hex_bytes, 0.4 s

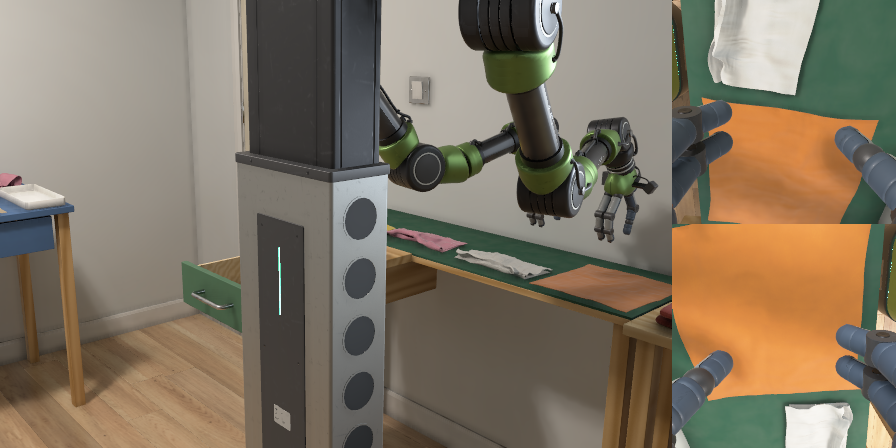R 639 414 1606, -1 100 0, -78 -1 -62, 69, tips 0 -44 145, 12 42 147, -12 43 147. L 521 413 1747, 0 100 0, 75 0 66, 69, tips 0 44 146, 12 -42 147, -12 -42 147. Base. Camera 1337, 0 24 97, 100 0 0

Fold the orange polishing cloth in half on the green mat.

80A7FE8028008008007328008008008008008008008008007F68028008008008007308008008008008008008008008008014997FE
